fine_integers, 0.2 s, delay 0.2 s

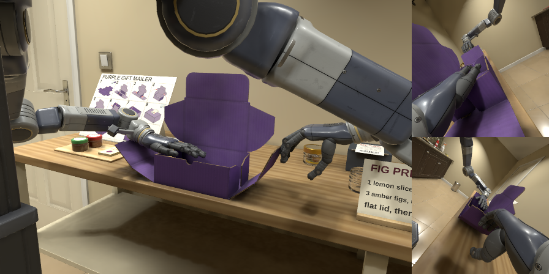R 463 -260 94, -1 43 -90, -1 90 43, 55, tips 15 12 124, 21 82 125, 4 82 125, -13 83 122, -28 84 110. L 455 85 14, -12 -46 -88, -8 89 -46, 30, tips 57 -103 74, 27 -143 96, 4 -153 102, -17 -145 97, -40 -123 83. Base. Camera -258 -387 329, 86 45 -23, 46 -89 2
46319,-26045,9439,184,-30588,-6952,5500,1476,1181,12415,2097,8175,12525,401,8187,12527,-1258,8254,12203,-2792,8406,10963,45513,8463,1355,748,-29186,7159,2996,5676,-10329,7393,2654,-14325,9642,400,-15324,10209,-1740,-14514,9734,-4015,-12310,8346,0,0,0

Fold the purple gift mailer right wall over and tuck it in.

46147,-21168,10139,118,-30107,-8898,5537,1490,1158,12415,2093,8195,12526,404,8202,12526,-1255,8274,12205,-2781,8404,10964,45165,8401,-164,677,-29156,7303,3103,5980,-10171,7478,2641,-14286,9704,430,-15298,10256,-1723,-14433,9783,-4012,-12407,8288,-6,2,2
